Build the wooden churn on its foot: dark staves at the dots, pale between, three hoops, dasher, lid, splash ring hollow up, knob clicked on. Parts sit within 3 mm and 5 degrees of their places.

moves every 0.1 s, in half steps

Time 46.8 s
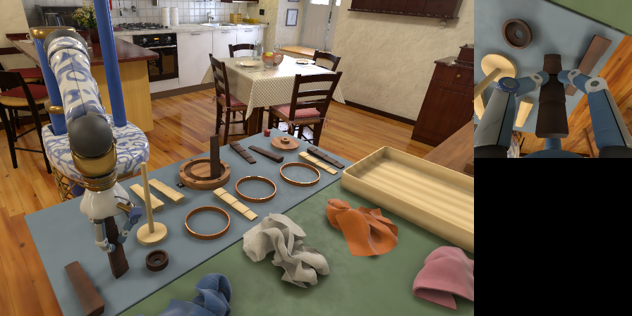C529 R435621373500600500412500452020t500485647i514508647m480512649e396533441

hold
Rm507496498
Rm509494497
Ri498500499m512493495
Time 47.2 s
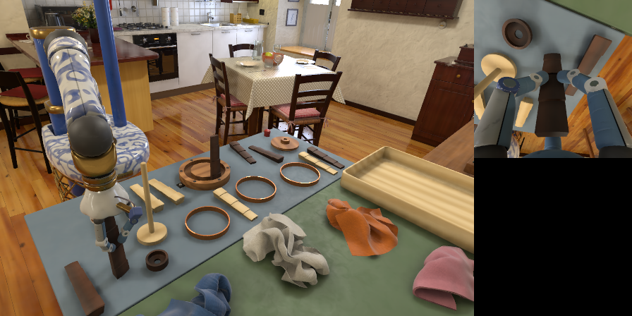C529 R435621373500600500412500452017t500484647i515507647m485509648e396533441

Rt500501500i497501499m515491493
R500496500t500502499i496502498m516490491
R500476500t500504499i494503498m517490490
R498452506500496500500t500505498i492505498m517489489
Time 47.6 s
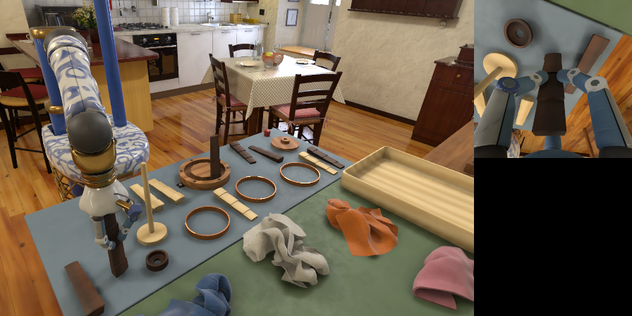C529 R435617373500600500413500452016t500483647i515506646m487508648e396532441

R492436527498482499500
R483434551500468500500
R474444576500452500500
R467458588500442500500e449432568
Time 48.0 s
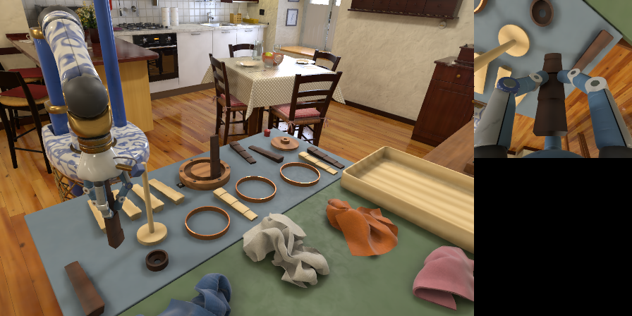C529 R431606383500600499425500434016t500484647i515507647m487508648e391521451

R463462597502436501500
R465464598502436501500
R478468603502434501500
R491474603502432501500
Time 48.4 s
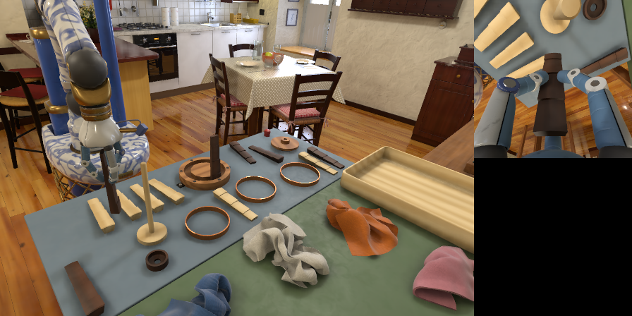C529 R425598407501600499470499405016t500484647i515507647m487508648e381508469

R511484602504432501500
R530492603504434501500
R541498601502434501500
R546500600502434501500
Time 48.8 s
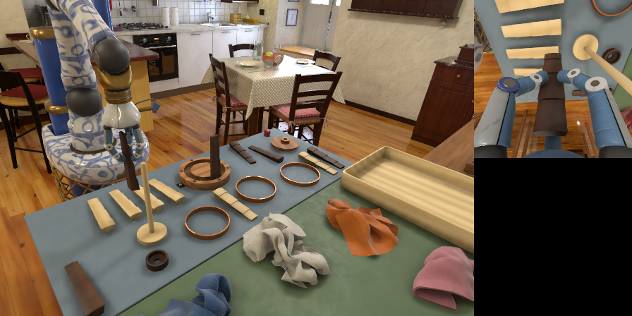C529 R431596428501600500519500402016t500484647i515507647m487508648e379503483

R546500599502436501500
R546500599502438501500
R546500600502436501500
R546500600502436501500
